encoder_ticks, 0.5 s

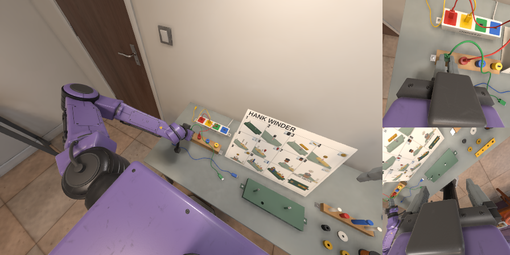R joints 154 77 52 120 65 133 -158, 380 -330 384, 0 0 -100, -48 -88 0, 94. L joints 96 72 47 135 -142 -67 112, 445 256 90, 63 2 -78, 4 -100 0, 11. Torso joints 786. Base. Camera 111 38 711, 48 30 -82, 53 -85 0
3805,2924,2638,3417,2784,3563,247,94,3145,2866,2585,3581,428,1281,3323,11,786,0,0,2048

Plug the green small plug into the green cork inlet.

3801,2921,2639,3414,2787,3560,249,94,3117,2838,2578,3554,394,1290,3352,0,786,0,0,2048
